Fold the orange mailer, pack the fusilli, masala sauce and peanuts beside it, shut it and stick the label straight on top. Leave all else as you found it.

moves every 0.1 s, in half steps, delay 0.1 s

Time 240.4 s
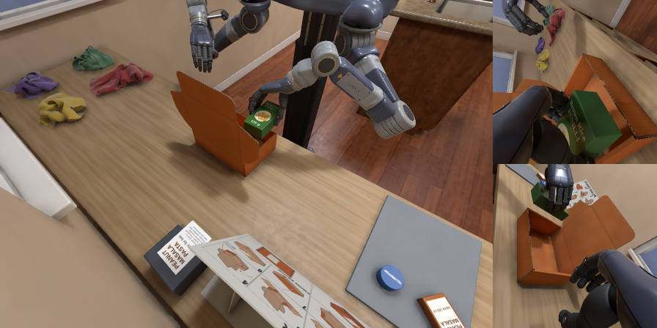C553 R459610453491595471528474408042t515519624i521575625m504575625r487575621l473578609e451629537 L508620393469587461578500438065t515496625i521416626m504416625r488415622l473419609e605615378

L402518536500504500500e410484479
L402520534500504500500e409484488
L405520531e413490495
L420516524499502502500e425494502
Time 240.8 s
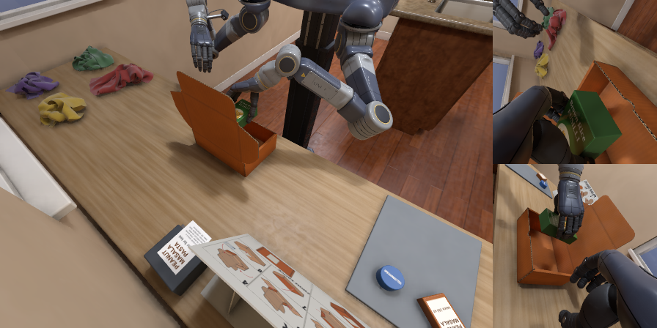C553 R459610453491595471528474408042t515519624i521575625m504575625r487575621l473578609e451629537 L486625401468587462577500436065t515496625i521416626m504416625r488415622l473419609e585612375

L441512518e445496504
L471504509
hold
L503498497
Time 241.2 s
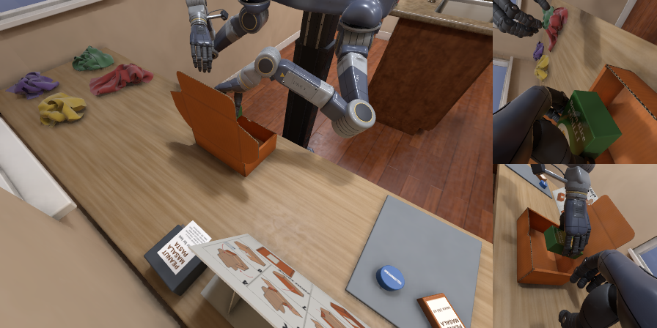C553 R459610453491595471528474408042t515519624i521575625m504575625r487575621l473578609e451629537 L478626403468587462576500435065t515496625i521416626m504416625r488415622l473419609e577611376

hold
hold
hold
L504498499
L505500496
